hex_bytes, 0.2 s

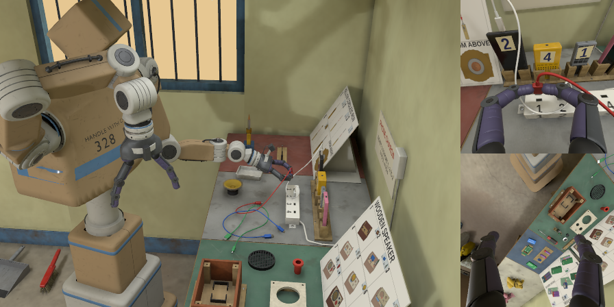R -197 603 928, 0 100 0, 87 0 49, 126, tips 0 -74 146, 0 74 147. L 232 953 1584, 92 38 -9, -11 4 -99, 11, tips 0 15 129, 0 -12 130. Base. Camera 1854, 0 48 88, 100 1 0

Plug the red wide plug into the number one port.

80080080080080080000080080080080080080074B8098C97F781E7AAFFF800800800800800800800800800
